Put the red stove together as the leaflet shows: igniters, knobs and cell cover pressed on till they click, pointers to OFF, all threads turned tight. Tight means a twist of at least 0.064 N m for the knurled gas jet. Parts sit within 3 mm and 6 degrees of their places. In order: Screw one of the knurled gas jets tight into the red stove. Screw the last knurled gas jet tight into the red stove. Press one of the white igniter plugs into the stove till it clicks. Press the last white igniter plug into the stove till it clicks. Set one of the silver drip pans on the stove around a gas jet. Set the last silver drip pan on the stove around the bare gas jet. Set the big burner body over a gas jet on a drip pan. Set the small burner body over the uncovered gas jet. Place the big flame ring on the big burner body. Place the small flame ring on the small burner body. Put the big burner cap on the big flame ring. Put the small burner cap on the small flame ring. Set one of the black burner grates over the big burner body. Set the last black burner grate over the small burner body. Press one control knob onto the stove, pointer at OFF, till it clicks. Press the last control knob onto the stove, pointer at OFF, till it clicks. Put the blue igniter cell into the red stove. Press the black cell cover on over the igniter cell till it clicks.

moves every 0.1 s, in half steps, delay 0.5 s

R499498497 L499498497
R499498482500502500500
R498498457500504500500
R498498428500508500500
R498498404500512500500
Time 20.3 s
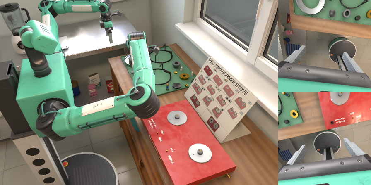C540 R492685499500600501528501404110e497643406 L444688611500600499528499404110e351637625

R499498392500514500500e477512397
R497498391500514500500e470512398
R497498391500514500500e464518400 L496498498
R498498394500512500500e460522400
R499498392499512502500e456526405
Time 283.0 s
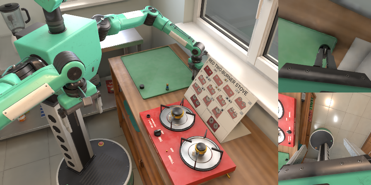C540 R449645389501600501427501432110e371618345 L583752579500600500547500412011e510656621

L483404494
L466406478500502500500
L455422455
L450446431
L449468415499502502500e514496489
L452486408499504502500
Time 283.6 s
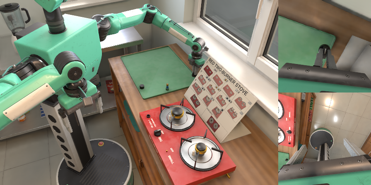C540 R449645389501600501427501432110e371618345 L583742579500600500547500412011e507652624

L454492404500504500500
L454496404500504500500
L456494403
L459494402500502500500
L460494400500504500500
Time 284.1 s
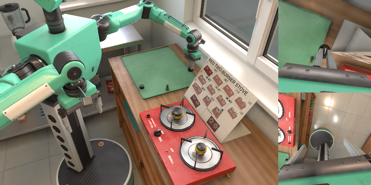C540 R449645389501600501427501432110e371618345 L571724565500600500546500411011e505647627

L462494401e544518443
L462494401499502502500e547512436
L462494401500504500500e545518430
L462494401498504499500e541524424
L463494402498504499500e539522419
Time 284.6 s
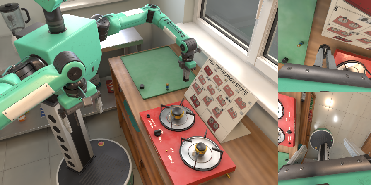C540 R449645389501600501427501432110e371618345 L560722538500600500543500410011e513652618

L463494402e538516416
L463494402500502500500
L465494403500504500500
L466492401
L466492401498502499500
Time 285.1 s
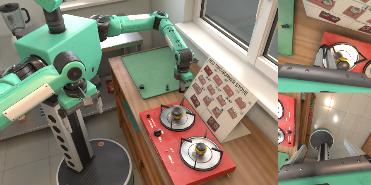C540 R449645388501600501427501432110e371618345 L550721510500600500540500408011e525657600

L463494402498504499500
L465494403e512506398
L466494401500504500500e507502393
L466494401e501502393
L466494401498502499500e494504394
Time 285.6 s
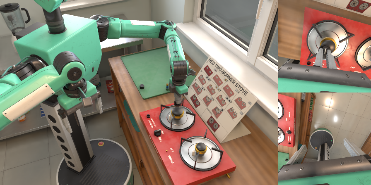C540 R449645388501600501427501432110e371618345 L540720482500600500538500407011e534662575

L466496401498504499500e487504398
L466502405e482504399
L469514409498502499500e477508406
L477542430498502499500
L486564454
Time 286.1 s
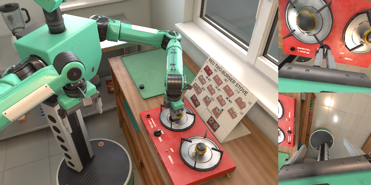C540 R449645388501600501427501432110e371618345 L531719454500600501535501406011e537663547

L494562480
L497546497
L498524504
L500506504
hold
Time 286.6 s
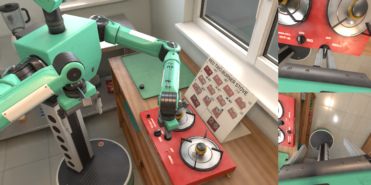C540 R449645388501600501427501432110e371618345 L522723428500600500533500405011e531666522

hold
hold
hold
L500498504
L501498507
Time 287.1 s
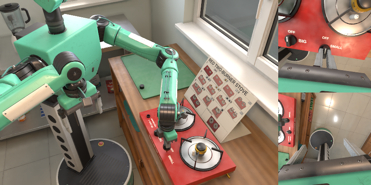C540 R449645388501600501427501432110e371618345 L521734425500600500533500405011e529671519

hold
hold
hold
L497510501
L497522501
L498528504
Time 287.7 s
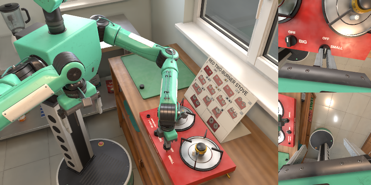C540 R449645388501600501427501432110e371618345 L522734426500600500533500405011e529671519

L499526502
L499520502e496504494
L498514504
L498514504
L498516505
L498510505
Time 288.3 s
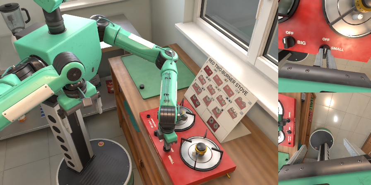C540 R449645388501600501427501432110e371618345 L521738426500600500533500405011e528674519

hold
hold
L498520505
L497528507
hold
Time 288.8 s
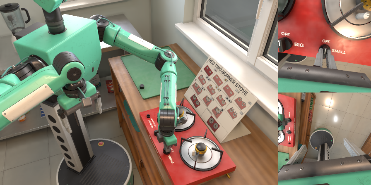C540 R449645388501600501427501432110e371618345 L521743426500600500533499405011e527675519

L496528509
hold
hold
L497518507
L498510505
L498502504
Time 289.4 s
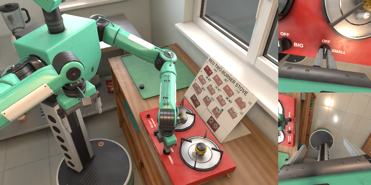C540 R449645388501600501427501432110e371618345 L521743426501600499533499405011e527675519

L498494504
L498492504
hold
hold
L498496504
hold
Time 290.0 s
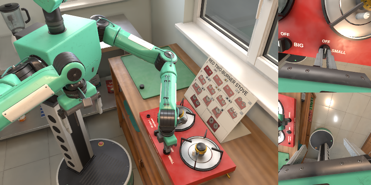C540 R449645388501600501427501432110e371618345 L521743426500600500533499405011e527676519

hold
hold
L498498504
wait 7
L499498502500500500510
hold
hold
hold
L498496504
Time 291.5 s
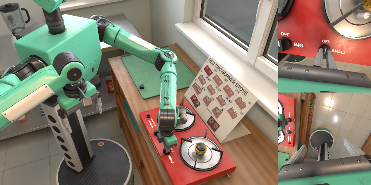C540 R449645388501600501427501432110e371618345 L521743426500600500533500405011e527676519

L498474504
L499446506500500500509
L501424518500502500500
L503414537500504500500
L505432566500506500500e528466559
L508460594502510501500e528476583
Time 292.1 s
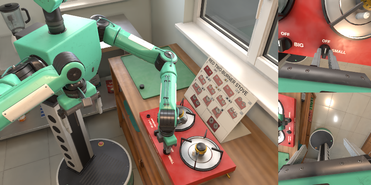C540 R449645388501600501427501432110e371618345 L521742426500600500533500405021e527675519

L511484606502512501500e521490593
L512498609500514500500e513498601
L509504610499514502500e508496603
L507504609501512503500
L509504610502512501500
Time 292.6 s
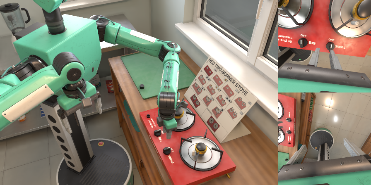C540 R449645388501600501427501432110e371618345 L522724436501600500529499404030e532668527

L510502608502512501500
L510502608502514501500
L510502608500514500500
L508504607500512500500e473478607
L508502607502512501500
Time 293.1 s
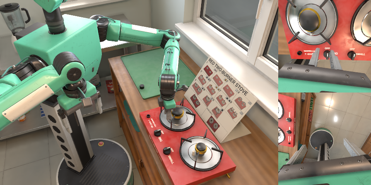C540 R449645388501600501427501432110e371618345 L525723465500600499517499401030e536665556

L509502605502512501500
L509504605500512500500
L510502608500512500500
L510502608502514501500
L509502605500514500500
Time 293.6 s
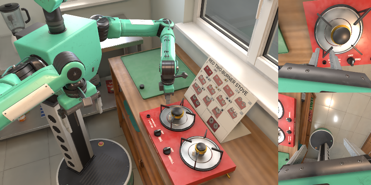C540 R449645388501600501427501432110e371618345 L529724495500600499504499400030e531662586

L508502607500512500500
L508502607500512500500
L509502605500512500500
L508510603502512501500
L508520598502512501500
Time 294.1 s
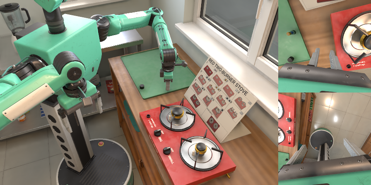C540 R449645388501600501427501432110e371618345 L532725525500600500491500400030e517654613

L508546578500510500500
L505568553501506498500
L501566527
L500548509500502500500
L500524500
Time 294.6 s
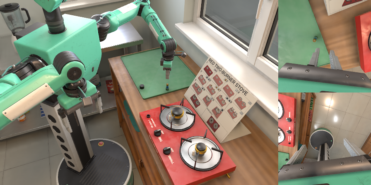C540 R449645389501600501427501432110e371618345 L535728554500600500480500402030e498644633

L498506499
hold
hold
hold
hold
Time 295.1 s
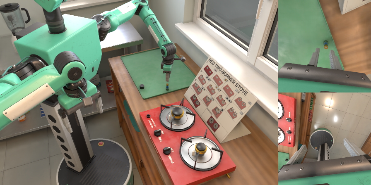C540 R449645388501600501427501432110e371618345 L536743564500600500475500403030e494643635

L497498497
hold
hold
L498498499
hold
hold
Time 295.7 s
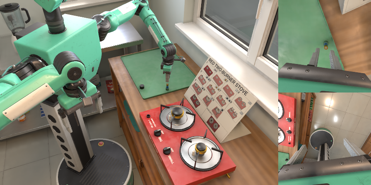C540 R449645388501600501427501432110e371618345 L536743564500600500475500403030e494644635

L496516498
L494534495501498498500
L495538496
L498532499
L497518501
L497504501
hold
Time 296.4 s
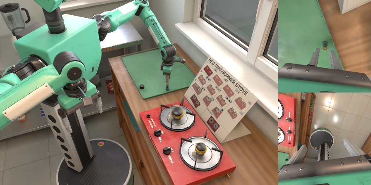C540 R449645389501600501427501432110e371618345 L536746563500600500475500403030e495644635

L498498499500500500470
L498498499
hold
hold
L497494501
L497482501
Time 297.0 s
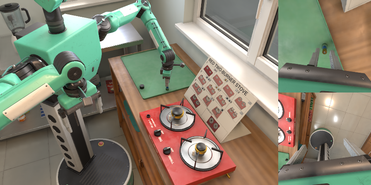C540 R449645389501600501427501432110e371618345 L535751563500600500476500403030e497647633

L497468501
L497464501
L498468499
L498482499
hold
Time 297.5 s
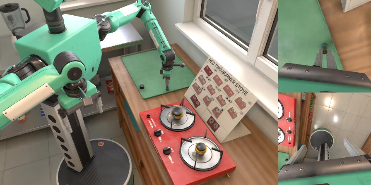C540 R449645388501600501427501432110e371618345 L535751563500600500476500403012e497647633

hold
L496476498
L493452490
L483438470
L472438445
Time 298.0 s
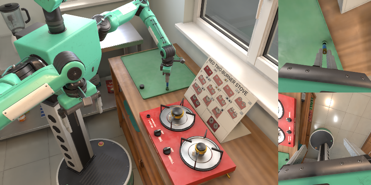C540 R449645388501600501427501432110e371618345 L535744563500600500476500403012e495645634

L464452424
L460472414e552520464
L458484408e558528454
L458484408e562530447
L453486410
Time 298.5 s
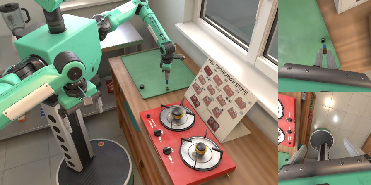C540 R449645389501600501427501432110e371618345 L534735560500600500476500403012e494643635

L456484409
L456486408
L458486408
L458484408
L457484410
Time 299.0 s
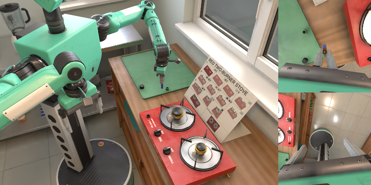C540 R449645388501600501427501432110e371618345 L523728536500600500476500403012e506649625

L456486409e549524393
L458488413
L461502421
L468520435
L482532463
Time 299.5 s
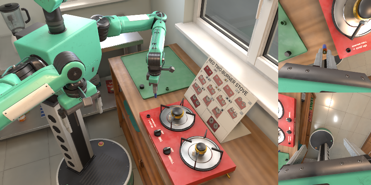C540 R449645388501600501427501432110e371618345 L512724511500600500476500403012e523659602

L493534490
L499520502
L498506504
hold
hold
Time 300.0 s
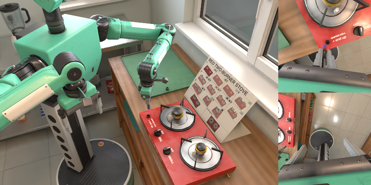C540 R449645388501600501427501432110e371618345 L501724487500600501476501403012e533667575

hold
hold
L500498504
hold
hold
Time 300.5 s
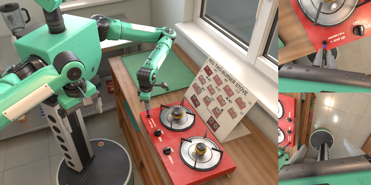C540 R449645388501600501427501432110e371618345 L500729486500600500476500403012e532670573

hold
L499514502498500499500
L502530501496500500500
L501530503
L499520502
